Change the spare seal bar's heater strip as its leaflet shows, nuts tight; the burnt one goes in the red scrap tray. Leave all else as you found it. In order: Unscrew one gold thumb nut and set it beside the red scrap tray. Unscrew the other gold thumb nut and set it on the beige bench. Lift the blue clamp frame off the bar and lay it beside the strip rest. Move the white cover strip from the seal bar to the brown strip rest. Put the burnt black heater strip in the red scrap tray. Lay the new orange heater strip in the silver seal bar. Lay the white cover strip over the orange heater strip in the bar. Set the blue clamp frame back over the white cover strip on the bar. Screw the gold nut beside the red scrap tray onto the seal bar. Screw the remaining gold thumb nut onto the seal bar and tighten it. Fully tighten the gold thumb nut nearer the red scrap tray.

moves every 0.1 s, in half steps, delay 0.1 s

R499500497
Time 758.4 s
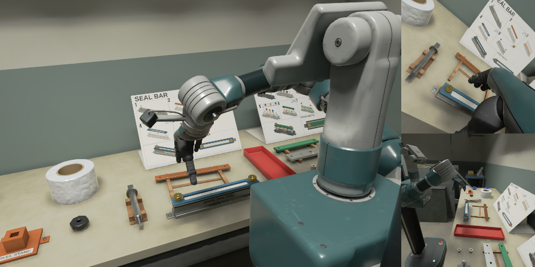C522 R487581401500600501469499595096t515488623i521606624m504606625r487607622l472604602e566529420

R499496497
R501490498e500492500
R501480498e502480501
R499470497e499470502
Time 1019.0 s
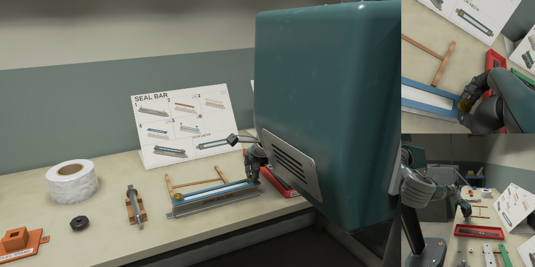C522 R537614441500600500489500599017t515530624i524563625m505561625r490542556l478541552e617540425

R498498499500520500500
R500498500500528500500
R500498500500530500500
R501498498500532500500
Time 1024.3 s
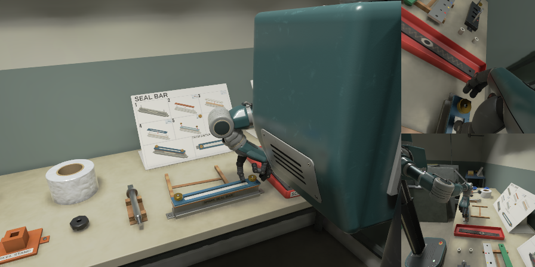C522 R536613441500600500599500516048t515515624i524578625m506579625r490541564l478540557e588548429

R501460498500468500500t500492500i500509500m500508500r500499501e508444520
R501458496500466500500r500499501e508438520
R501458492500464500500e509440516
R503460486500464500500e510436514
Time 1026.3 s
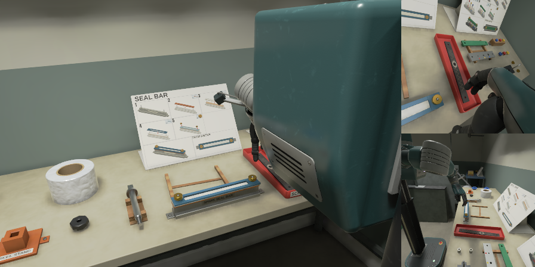C522 R540587432500600500553500585065t515507624i524587625m506586625r490540566l478540559e600515434

hold
hold
hold
hold
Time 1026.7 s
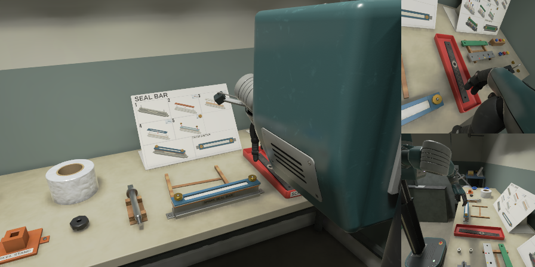C522 R540587432500600500553500585065t515507624i524587625m506586625r490540566l478540559e600516434

done
